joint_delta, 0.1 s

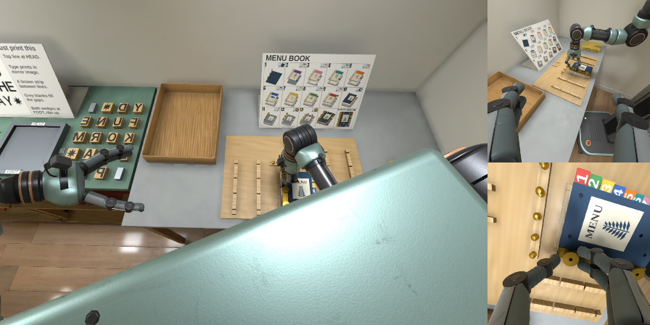R joints -12 10 108 10 -95 -170, 350 -283 75, 0 0 -100, -99 11 0, 25, tips 0 -21 145, 12 21 146, -12 21 147. L joints -2 37 122 96 -85 30, 381 144 355, 0 -87 -50, -100 0 0, 126, tips 0 75 145, 12 -74 147, -12 -74 147. Torso joints 875. Base. Camera 110 -23 816, 41 -16 -90, -37 -93 0

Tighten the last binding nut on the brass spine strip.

R499501501500501501496t500503500i500498500m500497500 Lt500500500 B500500500
